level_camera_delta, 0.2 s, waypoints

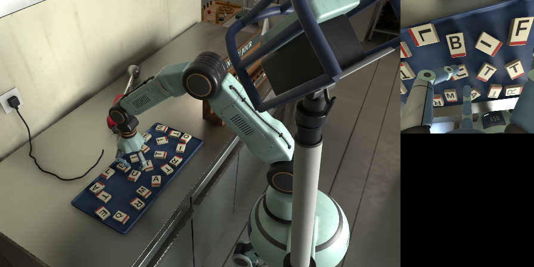R -261 919 875, 0 100 0, 95 0 31, 101, tips 0 -26 146, 98 57 127, -31 18 147. Base. Camera 971, -1 66 75, 100 1 0

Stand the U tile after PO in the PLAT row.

R500502500500500500499t500499501i500500500m500500500
